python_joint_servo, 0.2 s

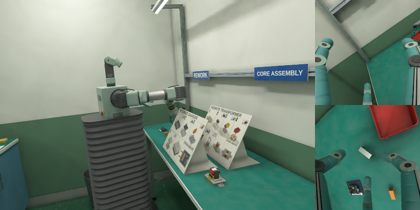R joints 91 18 -105 104 -141 76 47, 551 8 97, 43 19 -88, -79 -40 -47, 77, tips 0 -58 147, 36 20 149, -36 21 149. L joints -8 39 27 144 -142 59 -103, 449 317 271, 94 -33 -7, -33 -94 -5, 142, tips 0 82 147, 71 -41 147, -71 -41 147. Torso joints 351. Base. Camera -260 -1467 520, 39 91 -16, 91 -40 -9
right.servo_j([1.597, 0.317, -1.826, 1.810, -2.457, 1.332, 0.823])
right.gripper.move(0.077)
right.move_thumb(0.000, -0.058, 0.147)
right.move_index(0.036, 0.020, 0.149)
right.move_middle(-0.036, 0.021, 0.149)
left.servo_j([-0.138, 0.679, 0.476, 2.518, -2.473, 1.028, -1.790])
left.gripper.move(0.142)
left.move_thumb(0.000, 0.082, 0.147)
left.move_index(0.071, -0.041, 0.147)
left.move_middle(-0.071, -0.041, 0.147)
torso.move(0.351)
base.move(0.000, 0.000, 0.000)

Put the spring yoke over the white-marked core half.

right.gripper.move(0.066)
right.move_index(0.027, 0.016, 0.151)
right.move_middle(-0.027, 0.015, 0.151)
